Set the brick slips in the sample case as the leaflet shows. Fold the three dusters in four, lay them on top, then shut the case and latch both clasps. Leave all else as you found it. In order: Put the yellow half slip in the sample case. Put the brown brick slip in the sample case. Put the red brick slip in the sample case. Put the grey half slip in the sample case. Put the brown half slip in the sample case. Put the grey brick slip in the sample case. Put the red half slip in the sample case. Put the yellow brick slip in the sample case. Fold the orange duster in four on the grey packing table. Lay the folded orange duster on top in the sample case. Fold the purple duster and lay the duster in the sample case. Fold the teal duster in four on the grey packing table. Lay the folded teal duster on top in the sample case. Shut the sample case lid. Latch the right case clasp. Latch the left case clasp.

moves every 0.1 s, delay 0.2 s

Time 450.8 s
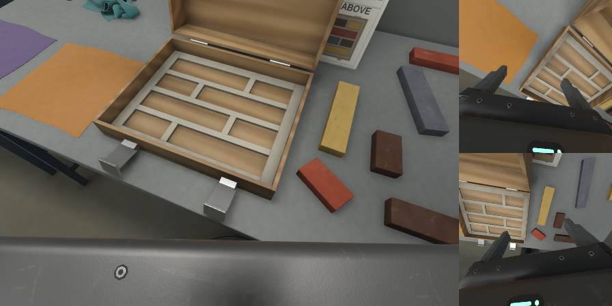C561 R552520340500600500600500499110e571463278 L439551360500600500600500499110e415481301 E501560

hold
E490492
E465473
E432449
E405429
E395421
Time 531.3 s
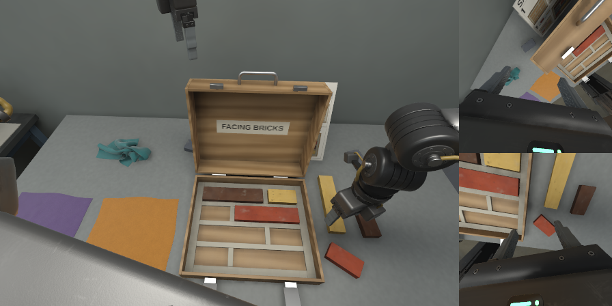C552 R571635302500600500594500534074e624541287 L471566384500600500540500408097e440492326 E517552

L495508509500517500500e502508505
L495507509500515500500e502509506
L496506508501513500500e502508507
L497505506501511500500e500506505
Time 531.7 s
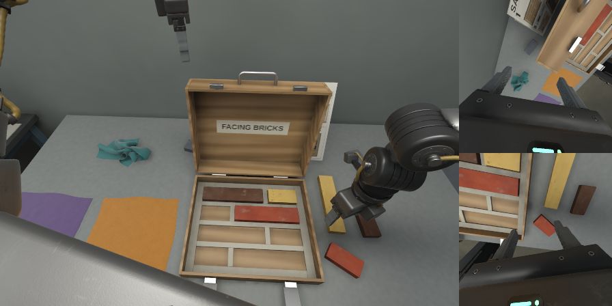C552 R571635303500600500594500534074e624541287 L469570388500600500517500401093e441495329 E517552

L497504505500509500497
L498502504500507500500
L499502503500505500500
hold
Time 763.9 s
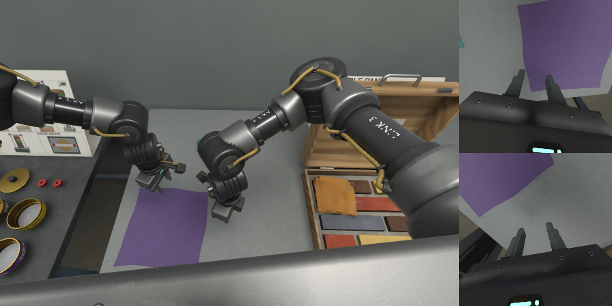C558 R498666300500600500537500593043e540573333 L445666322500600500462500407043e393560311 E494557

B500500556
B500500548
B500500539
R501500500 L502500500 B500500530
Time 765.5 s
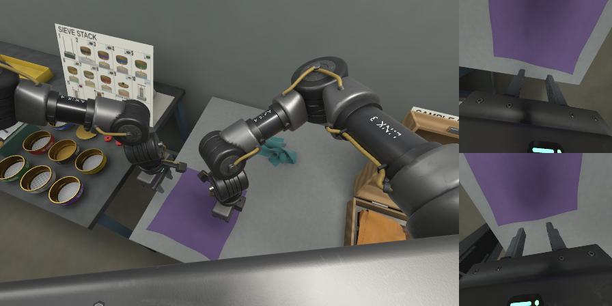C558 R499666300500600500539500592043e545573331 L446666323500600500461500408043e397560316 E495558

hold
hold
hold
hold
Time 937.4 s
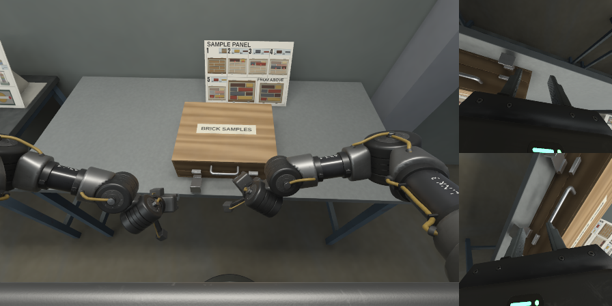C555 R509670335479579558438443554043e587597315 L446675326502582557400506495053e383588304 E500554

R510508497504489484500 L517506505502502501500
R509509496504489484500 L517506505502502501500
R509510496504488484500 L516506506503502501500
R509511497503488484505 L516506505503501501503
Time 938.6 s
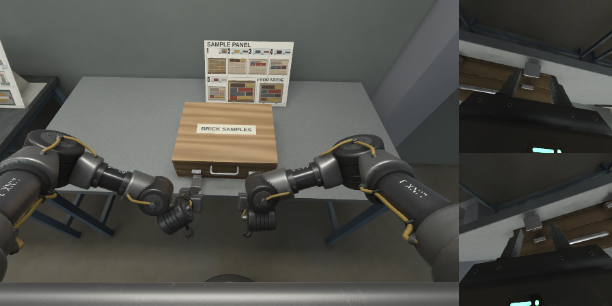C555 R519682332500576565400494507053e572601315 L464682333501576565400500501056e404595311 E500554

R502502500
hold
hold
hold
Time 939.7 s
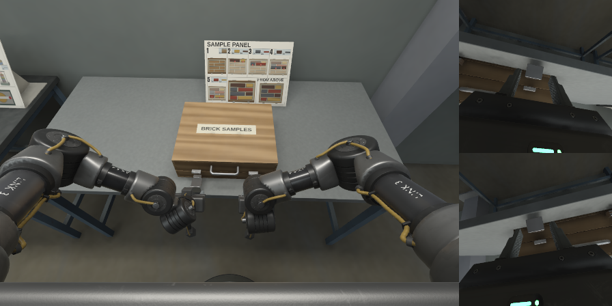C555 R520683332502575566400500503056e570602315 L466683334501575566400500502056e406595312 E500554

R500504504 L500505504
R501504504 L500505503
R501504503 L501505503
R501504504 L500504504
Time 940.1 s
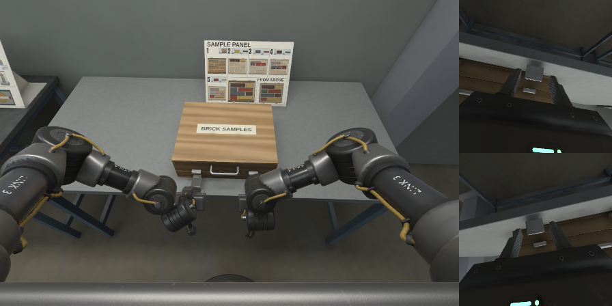C555 R520685334502575566400500502056e568598317 L466685335501575566400500502056e408595313 E500554

R500504504 L500504504
R500504504 L500504504
R500504504 L500505504501501500500
R500504504 L500504504e509496505
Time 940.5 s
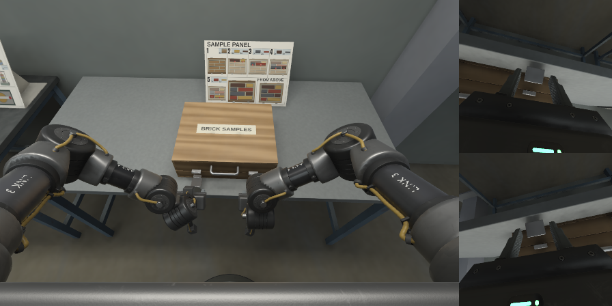C555 R521687335502575566400500502056e567596318 L466687337501575566400500502056e409594314 E500554

R501504504 L501504504e507498503
R501505503 L501504503e504500501
R500505503 L500505503e504500501
R500505503 L500504504e504500501
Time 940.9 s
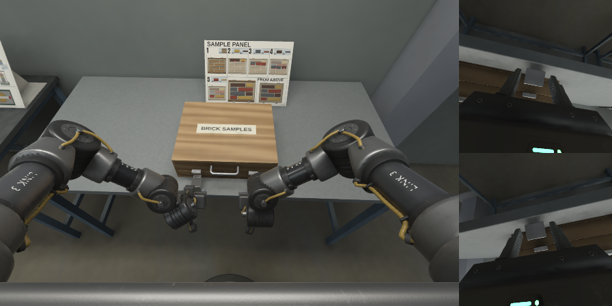C555 R521688337502575566400500502056e566595319 L466688338502575566400500503056e412593315 E500554

R500504504500500500497 L500504504500500500497e503500501
R501504504 L500504504e503500501
R501504503e501500500 L500504503
R500502502e502501499 L500502502
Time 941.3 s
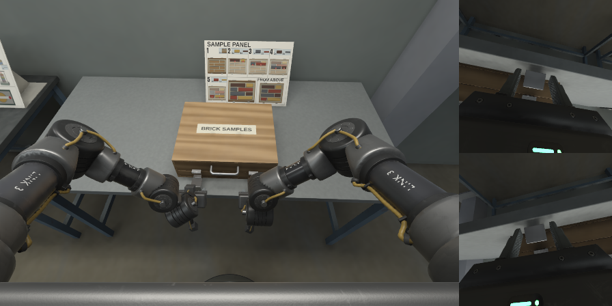C555 R521691339502575566400500502053e565594319 L466691340502575566400500503056e414593316 E500554

R500501501 L500501501
hold
hold
R500500500500500500496 L500500500500500500496
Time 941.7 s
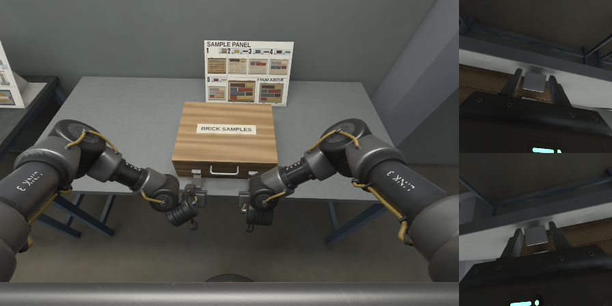C555 R521692340502575566400500502053e565594319 L466692341502575566400500503053e414593316 E500554

hold
hold
R500499500500500500496 L500500499500500500496
hold
R500500500500500500496 L500500500500500500496
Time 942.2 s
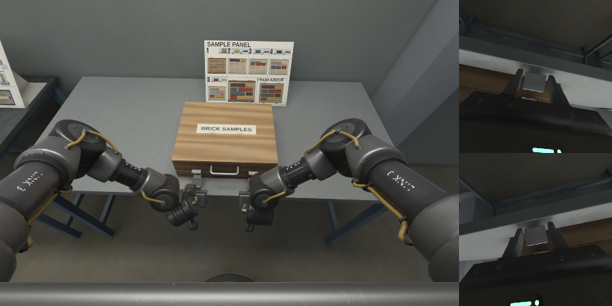C555 R521692340502575566400500502049e565594319 L466692341502575566400500503049e415593316 E500554

hold
R500500500500500500496 L500500500500500500496
hold
hold
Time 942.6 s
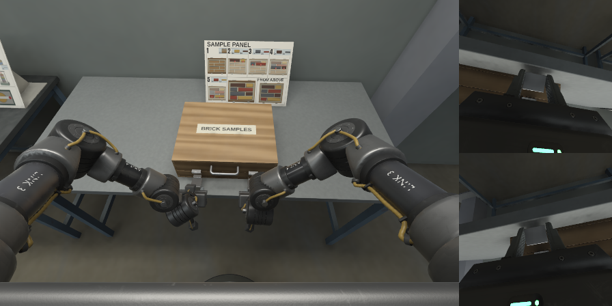C555 R521692340502575566400500502041e565594319 L466692341502575566400500503041e415593316 E500554

hold
R499500499500500500496 L499500500500500500496
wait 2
L499499500
R499498500 L499498500
R499497500 L499497500
R499495500 L499495500
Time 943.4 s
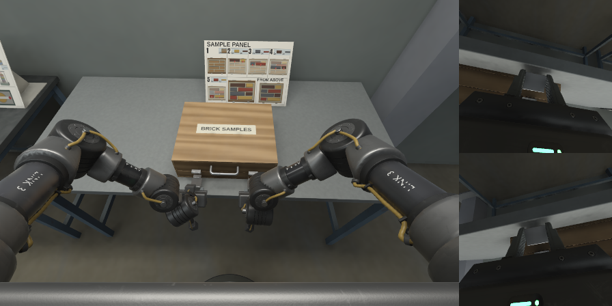C555 R521692340502575566400500502040e565594319 L466692341502575566400500503040e414593316 E500554

R499493501 L499493501
R499492501 L500492501
R499492501 L499492501
R499493502 L500493501
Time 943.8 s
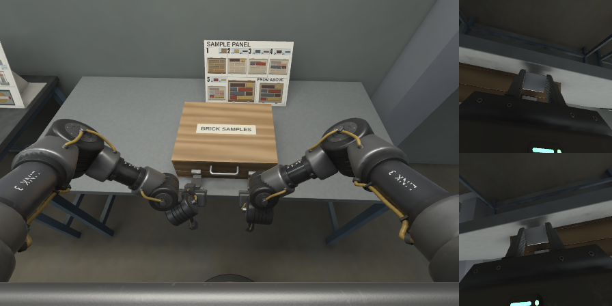C555 R521691339502576565400500502040e565594319 L466690341502575566400500503040e413593316 E500554

R499493502 L499493502
R499492502 L500493502
R499492503 L499493502
R499493503 L499493502
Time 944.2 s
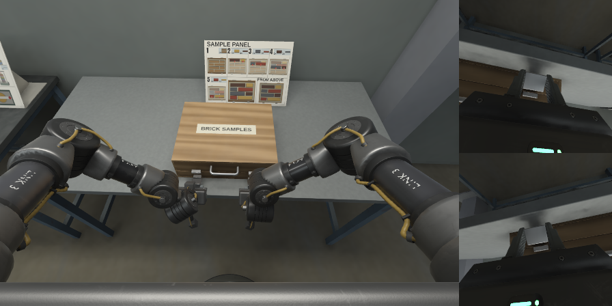C555 R521688340502576565400500503040e567593319 L466688341502575566400500503040e412592316 E500554

R499494503 L499493503
R499494503 L500493503
R499493503 L500494503
R499493504 L500493503
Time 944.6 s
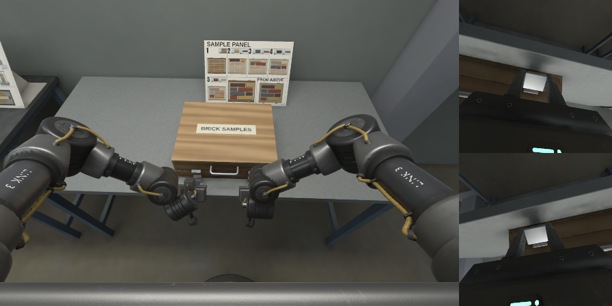C555 R521686341502576565400500503040e567592320 L466686343502575566400500503040e410591316 E500554

R499494504 L500494503
R499494504 L500494504
R499494504 L500494504
R499494505 L500494504
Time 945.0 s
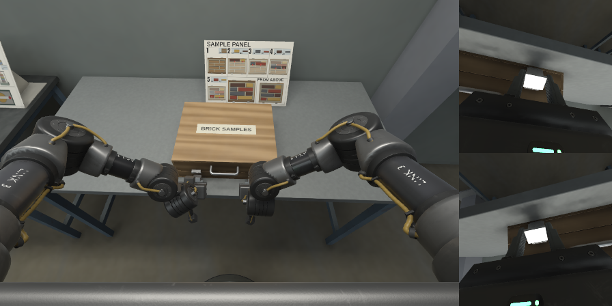C555 R521684343502576565400500503040e568591320 L466684344502575566400500503040e409590316 E500554

R499495504 L500495503
R499495504 L500496503
L500496502
hold
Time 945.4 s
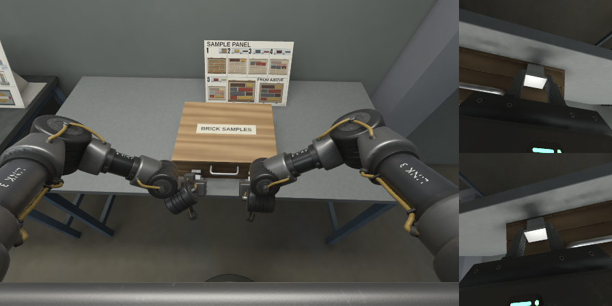C555 R521682345502576565400500503040e569589321 L466682346502575566400500502040e409590316 E500554

hold
hold
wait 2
R499498500 L500498500
R499497501 L500498501
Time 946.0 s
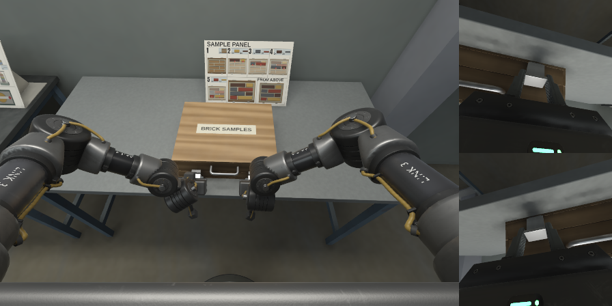C555 R521682346502576565400500503040e569589321 L466682347502575566400500503040e409589316 E500554

R499497502 L500497502
R499497503 L500497502
R499497503 L500498502
R499497503 L500498502
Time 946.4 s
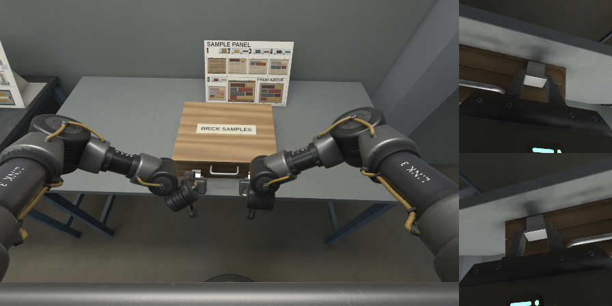C555 R521682346502576565400500503040e569588322 L466681348502575566400500503040e409589316 E500554

R499497503 L500498503
R499498503 L500498503
R499498503 L500498503
R499498503 L500498503
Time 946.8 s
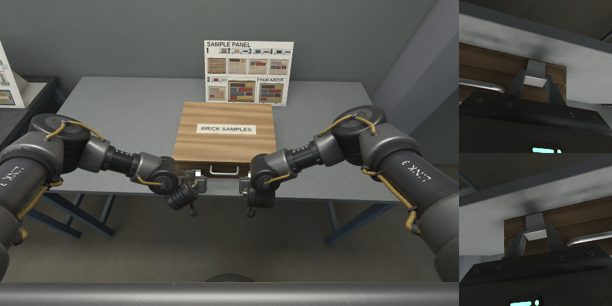C555 R521681348502576565400500503040e569587322 L466681349502575566400500503040e409589316 E500554

R499498503 L500498503
R499498502 L500498503
R499498502 L500498502
R499498502 L500498502
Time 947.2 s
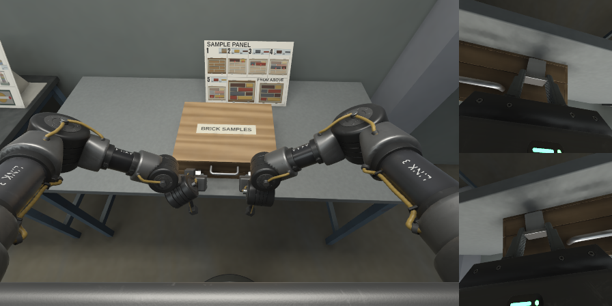C555 R521681349502576565400500503040e569587322 L466681350502575566400500502040e409588317 E500554

R499498502 L500498502
R499498503 L500498502
R499498503 L500498502
R499498505 L500498503
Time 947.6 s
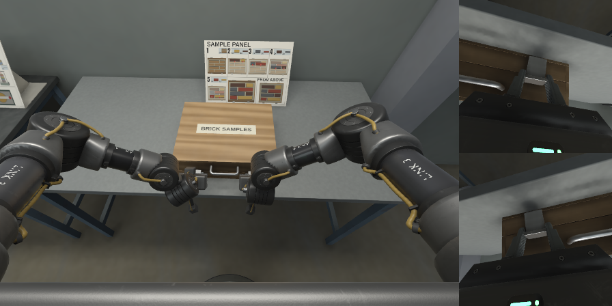C555 R521681350502576565400500503040e569586323 L466680351502575566400500502040e409588317 E500554

hold
hold
R499498505
hold
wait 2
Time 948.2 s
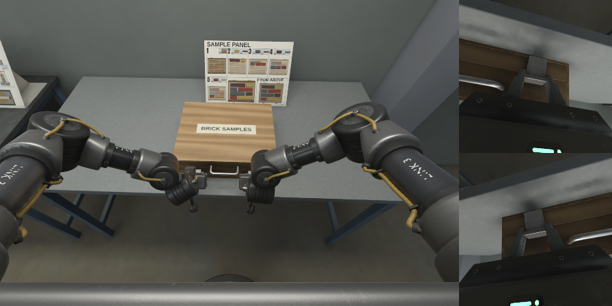C555 R521681351502576565400500503040e569586323 L466680352502575566400500503040e409588317 E500554

R500500501500500500500 L500500501500500500500
hold
hold
hold
R500500500 L500500500
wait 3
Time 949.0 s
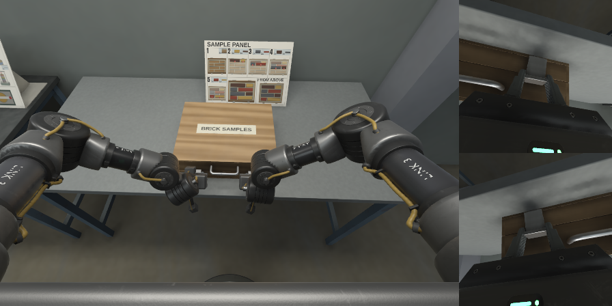C555 R521681350502576565400500503040e569586323 L466680352502575566400500503040e409588317 E500554

R500500500500500500512 L500500500500500500512
hold
hold
hold
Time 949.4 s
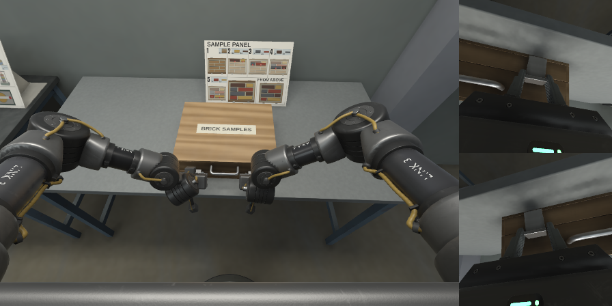C555 R521680350502576565400500503051e569586323 L466680352502575566400500503044e409588317 E500554

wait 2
L500500500
R500500500
R500499500 L500499499
R500494498501500500500 L500494497
R499488495501500500504 L499488493501500500504
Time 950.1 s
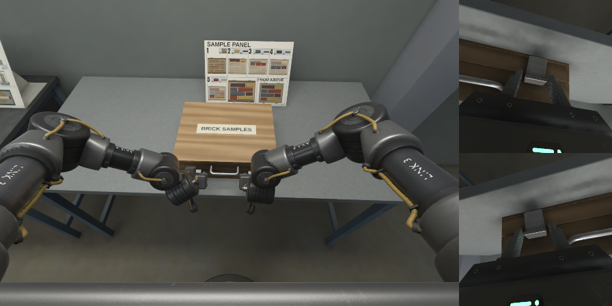C555 R521681350502576565400500503052e569586323 L466680352502575566400500503052e409588317 E500554

R499484489 L499484489
R501482485500500500521 L498482484499500500521
R507480479496500500500 L492480479496500500500
R514477476493500500518e509490504 L484478476493500500521
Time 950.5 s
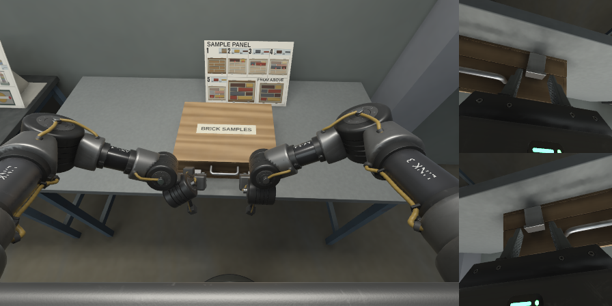C555 R521677348502576565400500502054e570586323 L466676349502575566400500503052e407588316 E500554

R521476476491500500500e507472510 L477477477491500501500
R526477479491500500512e507459513 L472477480491500501512e485486500
R530479481491500500500e512456511 L469480483491500501500e484468507
R532481482491501500507e521462506 L468482485491499501507e480461508
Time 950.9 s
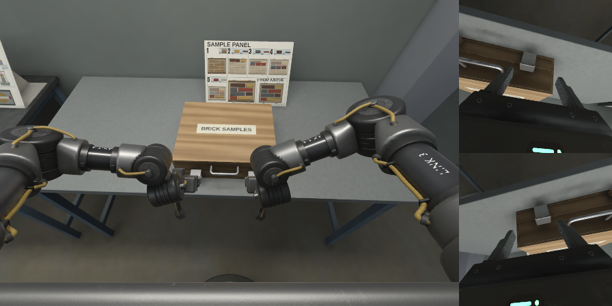C555 R528666338501582558400500502093e574582324 L459666339502581558400500503093e398591312 E500554

R532484485492501500500e529473501 L469485488492499501500e476467500
R529487488493500499503 L471487490493500501503
R524491491495500499500 L475491493494500501500
R519492495496500500500 L480493496496500500500
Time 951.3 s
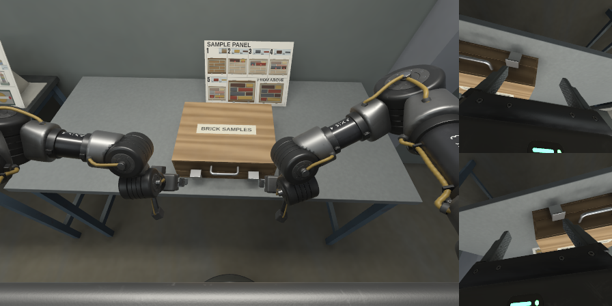C555 R540659331501587548400500502108e582567326 L447659333502587549400500503109e390578313 E500554

R515495497497500500500 L485495498497500500500
R511497499498500500500 L489497498
R506499499 L495498499
R502499499 L498500500
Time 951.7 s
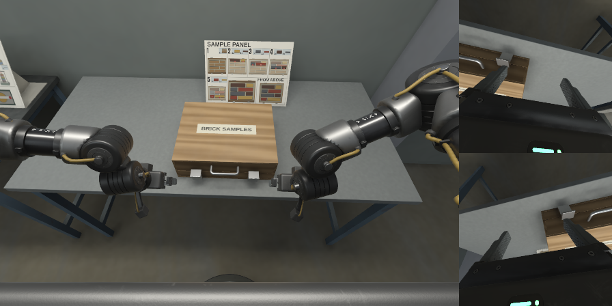C555 R547656329501590544400500502108e594563325 L440656331502589545400500503109e381573308 E500554

hold
hold
hold
hold
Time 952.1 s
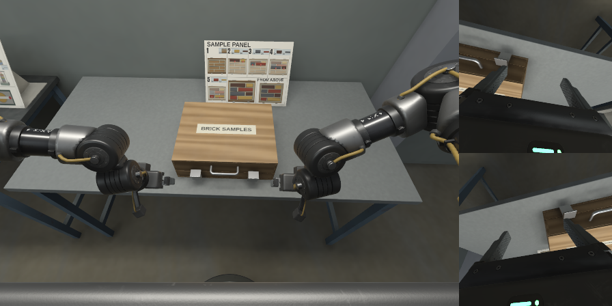C555 R548656329501590543400500502108e595563324 L438656331501590544400500503109e379573307 E500554

hold
hold
hold
hold
hold
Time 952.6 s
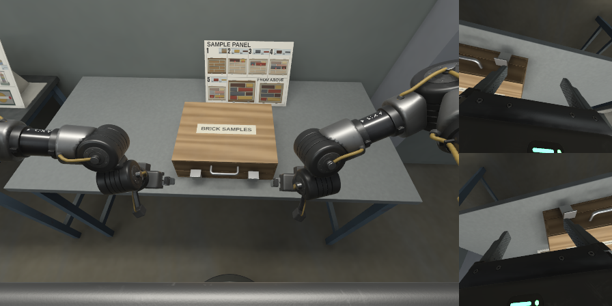C555 R548656329501590543400500502108e595563324 L438656331501590544400500503109e379573307 E500554

hold
hold
hold
hold
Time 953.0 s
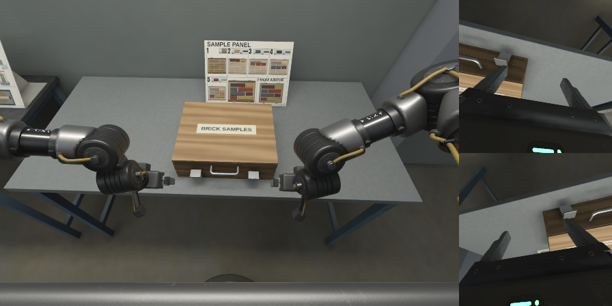C555 R548656329501590543400500502108e595563324 L438656331501590544400500503109e379573307 E500554

R500500500
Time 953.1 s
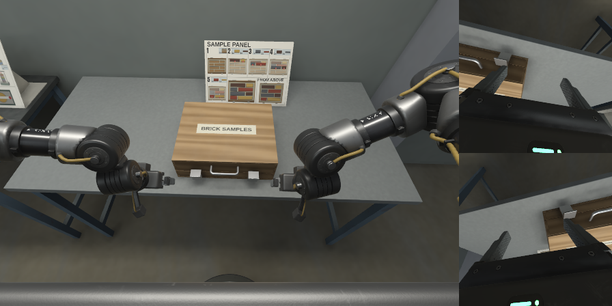C555 R548656329501590543400500502108e595563324 L438656331501590544400500503109e379573307 E500554

done
